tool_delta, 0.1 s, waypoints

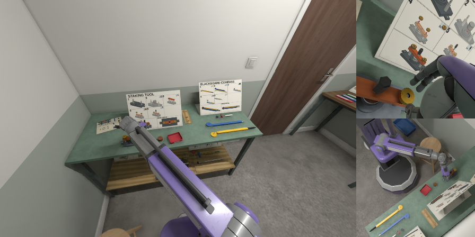R -271 657 598, 0 100 0, 15 0 99, 31, tips 11 24 121, 23 72 123, 5 68 122, -8 28 66, -17 31 58. Base. Head -10 41. Camera 1544, 0 66 76, 100 0 0

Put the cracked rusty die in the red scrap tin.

R490502490498503505518t503491501i501510500m501512501r499502508l500499508 B500500500 E501499
